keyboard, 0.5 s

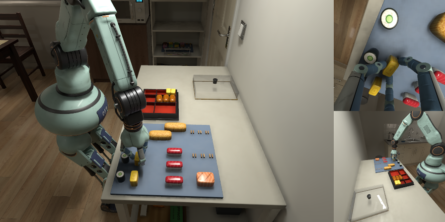R -109 600 493, 0 100 0, 100 0 -4, 35, tips 0 -16 146, 27 15 148, -26 15 148. Base. Camera 641, 0 62 79, 100 0 0

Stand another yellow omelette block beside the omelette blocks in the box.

> d1 r29 w2 x15 thumb 0 0 1
